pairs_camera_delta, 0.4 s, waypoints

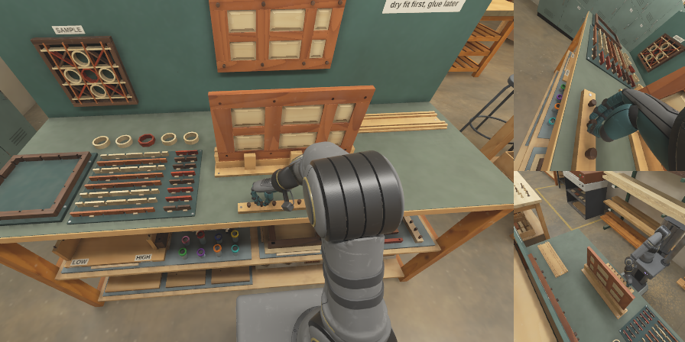R 16 97 731, 0 67 74, -90 -32 29, 5, tips 13 30 104, 20 48 106, 6 48 105. Base. Head -5 48. Camera 1494, 0 -67 -74

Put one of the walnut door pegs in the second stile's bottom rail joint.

position x=-17 y=-45 z=-37 rotation rx=+18.8 ry=-1.3 rz=-18.5 grip=-5 thumb thumb_x=+1 thumb_y=+10 thumb_z=-4 index index_x=-2 index_y=-6 index_z=-2 middle middle_x=+0 middle_y=-6 middle_z=-3 | base forward=+0 left=+0 turn_left=+0.0 | head pan=-0.1 tilt=+0.0
